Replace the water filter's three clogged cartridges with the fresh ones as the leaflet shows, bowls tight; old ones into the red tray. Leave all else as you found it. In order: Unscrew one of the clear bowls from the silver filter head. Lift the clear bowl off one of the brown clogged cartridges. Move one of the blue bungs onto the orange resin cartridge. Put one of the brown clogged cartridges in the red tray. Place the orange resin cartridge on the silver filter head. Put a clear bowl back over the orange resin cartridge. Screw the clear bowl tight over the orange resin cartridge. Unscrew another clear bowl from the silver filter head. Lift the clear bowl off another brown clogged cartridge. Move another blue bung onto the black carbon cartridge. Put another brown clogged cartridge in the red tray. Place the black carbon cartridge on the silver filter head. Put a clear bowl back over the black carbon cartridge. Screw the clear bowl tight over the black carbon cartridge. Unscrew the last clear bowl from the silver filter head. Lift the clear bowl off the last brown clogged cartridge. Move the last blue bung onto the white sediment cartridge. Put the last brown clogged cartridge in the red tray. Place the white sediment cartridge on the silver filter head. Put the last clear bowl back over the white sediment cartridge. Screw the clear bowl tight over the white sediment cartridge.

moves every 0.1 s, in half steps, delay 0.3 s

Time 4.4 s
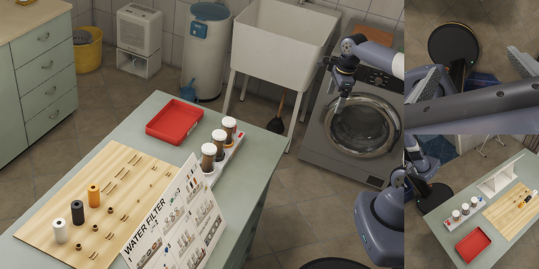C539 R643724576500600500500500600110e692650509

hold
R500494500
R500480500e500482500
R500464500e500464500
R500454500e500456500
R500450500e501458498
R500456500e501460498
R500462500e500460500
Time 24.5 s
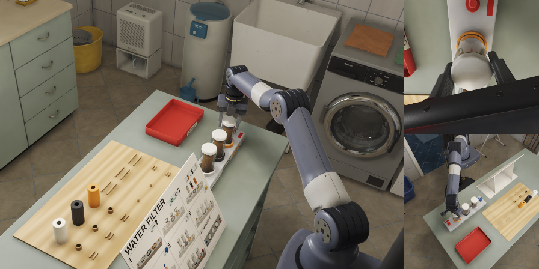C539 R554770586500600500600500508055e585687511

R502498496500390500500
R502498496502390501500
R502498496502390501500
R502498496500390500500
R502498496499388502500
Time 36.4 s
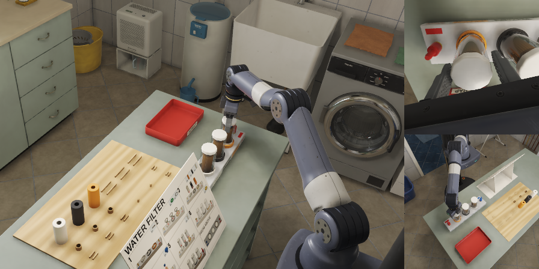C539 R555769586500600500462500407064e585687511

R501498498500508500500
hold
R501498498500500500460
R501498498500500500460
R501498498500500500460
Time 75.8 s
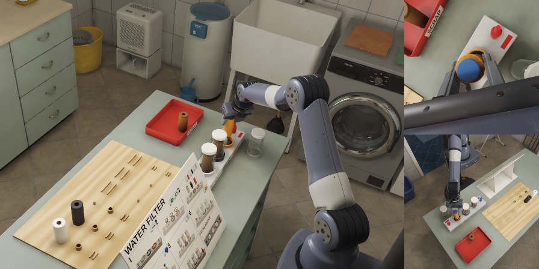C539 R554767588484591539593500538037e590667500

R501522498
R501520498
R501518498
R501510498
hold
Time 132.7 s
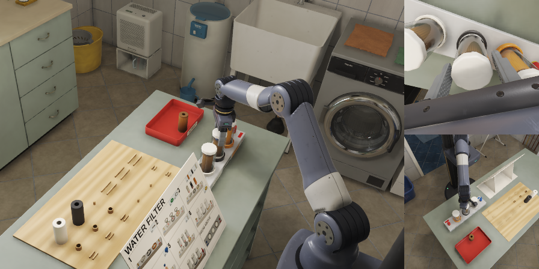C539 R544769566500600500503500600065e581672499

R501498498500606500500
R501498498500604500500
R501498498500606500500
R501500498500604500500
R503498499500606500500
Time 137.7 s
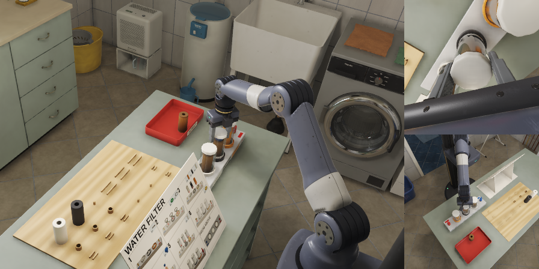C539 R545768566500600500577500563055e581672499

R501500498500396500500
R501500498500396500500
R501500498500398500500
R501500498500396500500
R501500498500400500500
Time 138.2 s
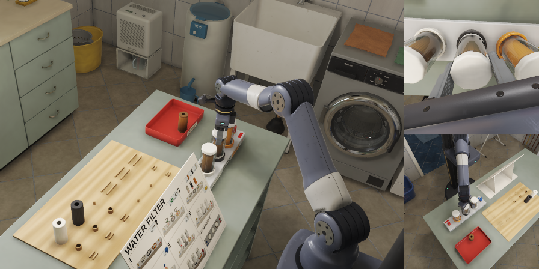C539 R545768566500600500492500600055e581672499

R501496498500426500500
R501494498500452500500
R501494498500476500500
hold
hold
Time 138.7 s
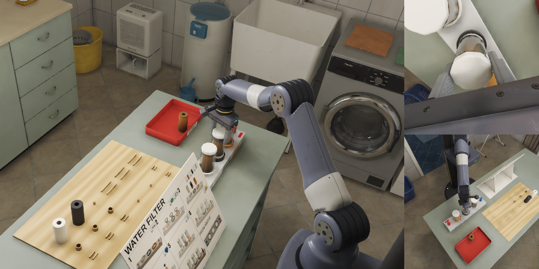C539 R545768566500600500421500561055e581672499

R501482498
R501464498
R501442498
R503424499
R503406499
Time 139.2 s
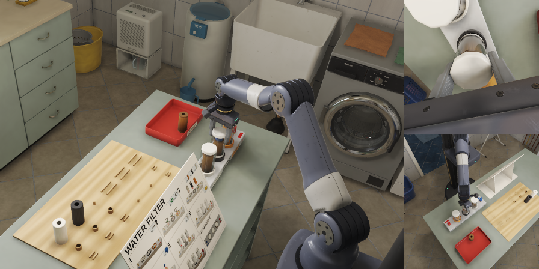C539 R544765566500600500417500556055e581670498

R506400496500504500500
R518422490500516500500
R532454484500526500500
R540484481500532500500
R540506479500536500500
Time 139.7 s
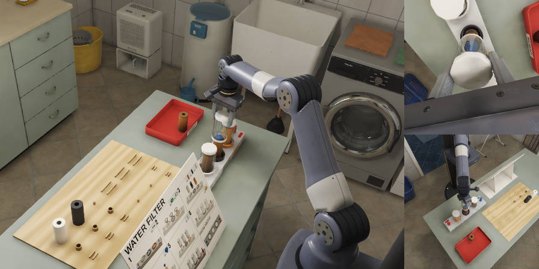C539 R545743565500600500419500558055e585662493

R542522480500538500500
R540528479500536500500
R540538479500536500500
R542546480500536500500
R542552480500536500500
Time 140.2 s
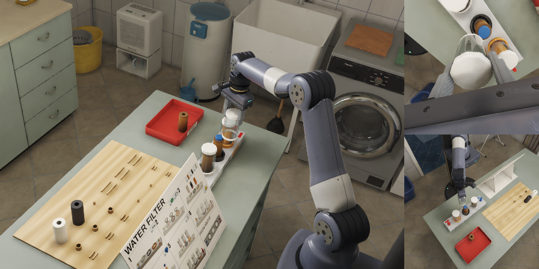C539 R556743560500600500441500581055e591656488

R540554479500536500500
R540556479500536500500
R540554479500534500500
R537548482498530499500
R532542484500528500500
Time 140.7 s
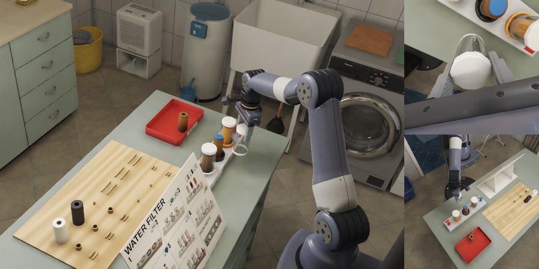C539 R567757555500600500472500596055e595655488

R523532489500522500500
R515520491500514500500
R509510495
hold
R501498498
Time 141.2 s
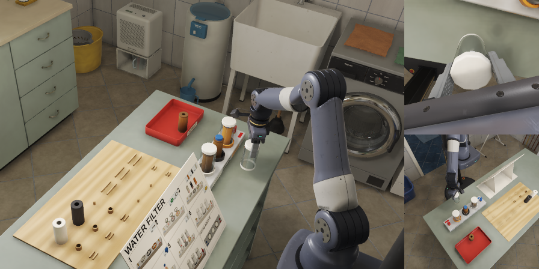C539 R575769551500600500497500600055e597656491

hold
R501500498
R501510498
R498524499
R498536499
R501538498
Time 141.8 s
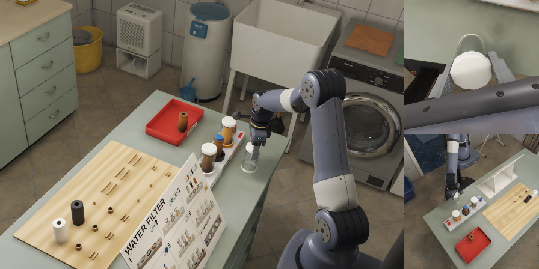C539 R575771551500600500498500600055e597656491

R501532498
R501522498
R501512498
R501504498500502500521
hold
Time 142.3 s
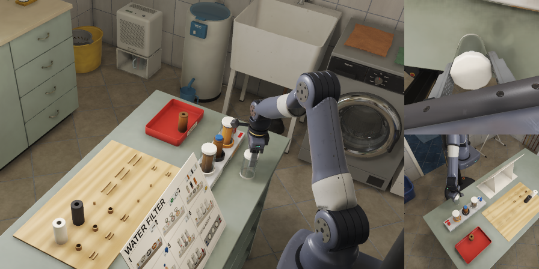C539 R575780551500600500498500600055e595661495

hold
hold
hold
hold
R501490498500504500500
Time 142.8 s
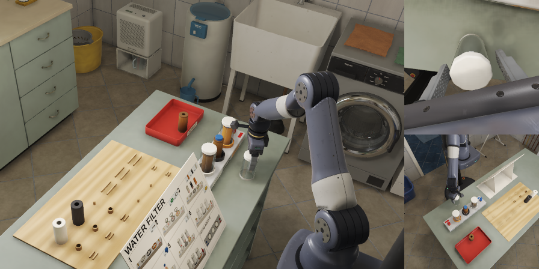C539 R575780551500600500499500600076e595661496

R501480498500510500500
R501468498500518500500
R500458500500524500500
R500448500500530500500
R500444500500534500500
R494446504504534502500
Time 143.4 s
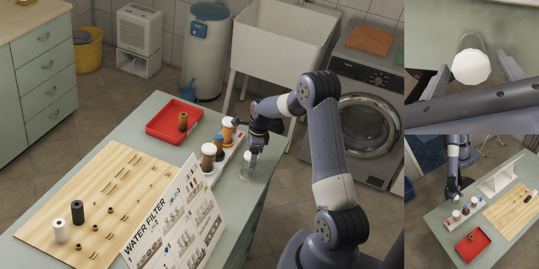C539 R575774551500600500512500599076e596658493

R486452507505534503472
R473466512508534506500
R460476519511532509500
R455482521513530510500
R454482523515530511500
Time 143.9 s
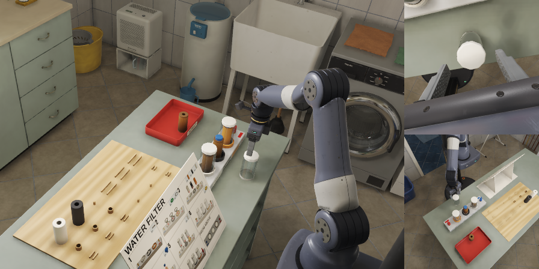C539 R573762552499600503540498592071e597653486

R454482523516530514500
R454482523515530516500
R452482522512530517500
R452484522512528517500
R452484522512528517500
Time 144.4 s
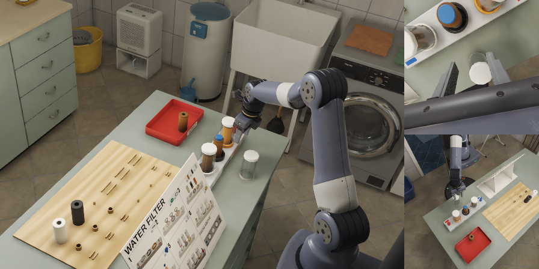C539 R560757558491598517565493576048e594652484

R454484523512528517500
R460494521510526516500
R468508516509520515500
R483520508505512509500
R495526502
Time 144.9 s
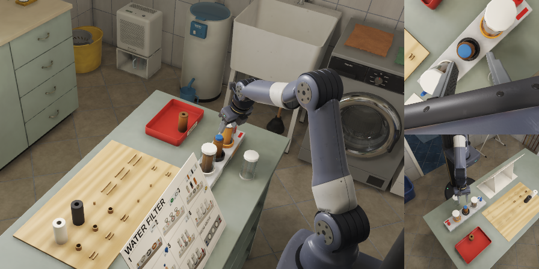C539 R547753565483593532584497555048e590653484

R500518500
hold
hold
hold
R501514498
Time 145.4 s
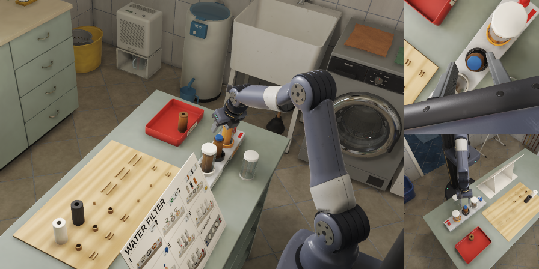C539 R544758567481591535588500548048e588655486

R501530498
R500538500
R501534498
R501520498
hold
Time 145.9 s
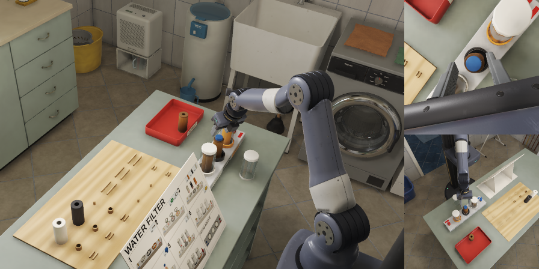C539 R544763567481592535588500548048e587657488

hold
R503500499500500500460
R503500499500500500460
R501498498500500500460
R501498498500500500461
hold
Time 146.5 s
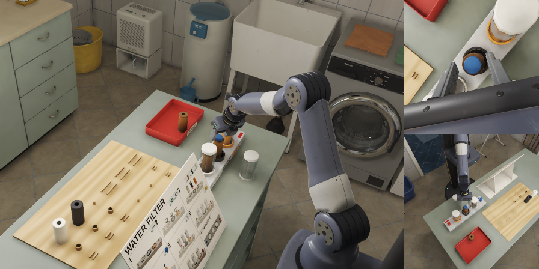C539 R544766567481592535588500548034e587659489

hold
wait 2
R500484500
R501466498
R496442494500498500500
R484430486500496500500
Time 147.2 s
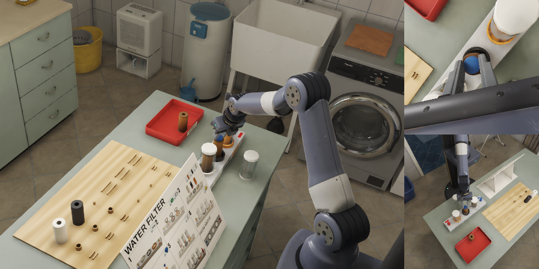C539 R544766566481592535588500548025e587658489

R460436468498492499500
R435450450498486499500
R418462438498484499500
R414474434498482499500
R414482434498482499500
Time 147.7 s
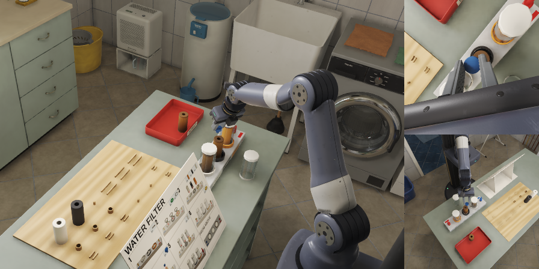C539 R538751562479592534585500552025e587652480

R414486434498482499500
R416490433498482499500
R415494432498480499500
R415498432498480499500
R414500434499482502500
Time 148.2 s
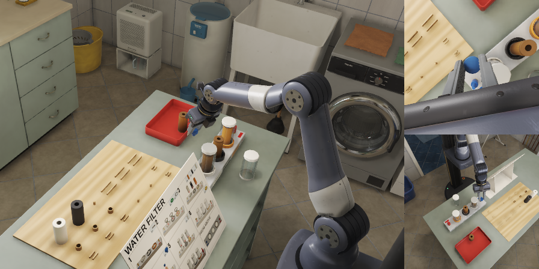C539 R514745544476593529576499565025e579651473

R414500434499482502500
R414500434499482502500
R414502434499482502500
R416510433499482502500
R417518436499482502500
